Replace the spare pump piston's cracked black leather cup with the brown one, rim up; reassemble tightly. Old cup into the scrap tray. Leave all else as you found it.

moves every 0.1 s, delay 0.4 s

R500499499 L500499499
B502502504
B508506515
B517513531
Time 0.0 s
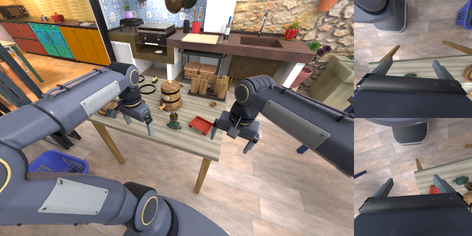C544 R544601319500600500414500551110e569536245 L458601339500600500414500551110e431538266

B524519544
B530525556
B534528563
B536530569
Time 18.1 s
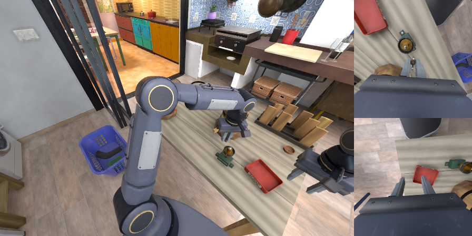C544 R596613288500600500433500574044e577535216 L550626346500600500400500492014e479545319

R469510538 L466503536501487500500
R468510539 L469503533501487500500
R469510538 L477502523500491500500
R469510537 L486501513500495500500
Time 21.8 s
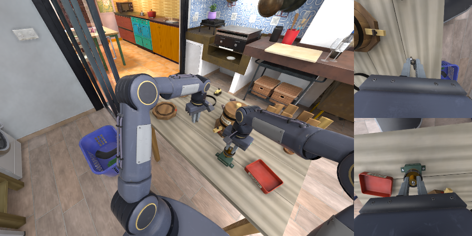C545 R561637334500600500433500574019e572545264 L522630377500600500411500454013e469547324

R506477485
R511488472
R516499461
R519506456
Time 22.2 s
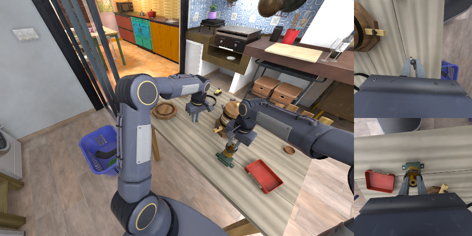C545 R561626333500600500433500574019e572542259 L522630377500600500411500454013e470547323

R519512457
R516523462
R513533470
R507541482
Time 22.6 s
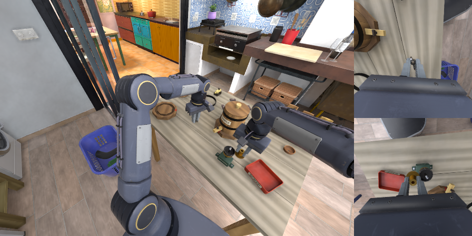C545 R566624321500600500433500574019e574538249 L522630377500600500411500454013e469547324

R503546491
R501543497
R500538498
R500528499
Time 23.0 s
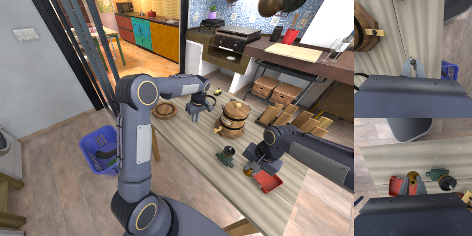C544 R573635306500600500433500574019e577537239 L522630377500600500411500454013e469547324

R500517499
R500509499
R499506499
R500503499
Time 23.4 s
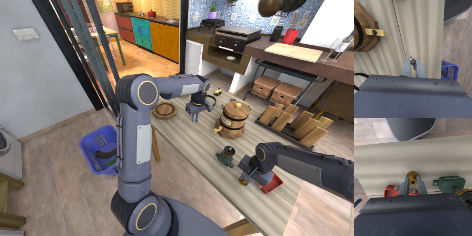C545 R573654305500600499433500574019e578540248 L522630377500600500411500454013e469547324

hold
hold
hold
R499499500
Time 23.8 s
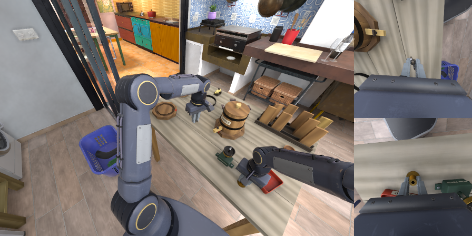C545 R573658305500600500433500574019e579541252 L522630377500600500411500454013e469547324

R499501500
R500502499
R500503499
R500499499
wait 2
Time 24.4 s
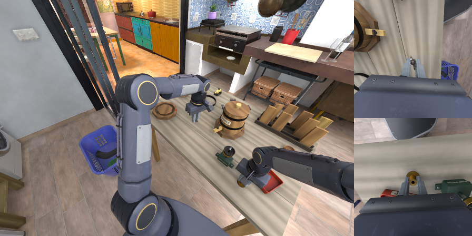C545 R573659305500600500433500574019e579542253 L522630377500600500411500454013e469547324

hold
hold
hold
R500499499500500500523
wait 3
R499500499
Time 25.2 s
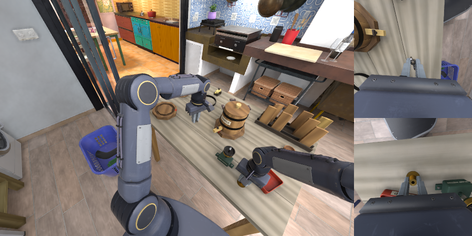C545 R573659305500600500433500574019e579542253 L522630377500600500411500454013e469547324

hold
R500497499
R500492499
R500483499501500500529
